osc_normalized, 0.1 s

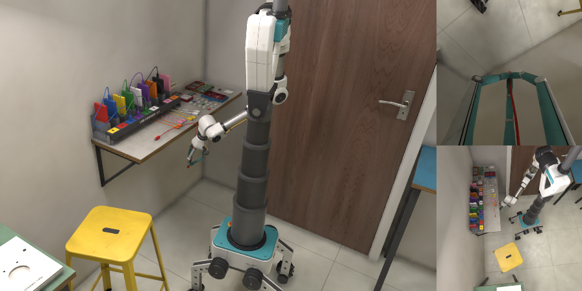R 395 -213 598, 35 -7 -93, 89 33 31, 0, tips 0 -5 202, 4 3 201, -8 6 201. Base. Camera -278 1327 1737, 27 -81 -52, -94 -34 4

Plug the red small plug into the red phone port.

[-0.018, 0.009, 0.024, -0.001, 0.007, 0.000, 1.00, 0.000, 0.000, 0.000, -0.008, -0.003, -0.002, 0.006, -0.004, -0.003, 0.000, 0.000, 0.000]
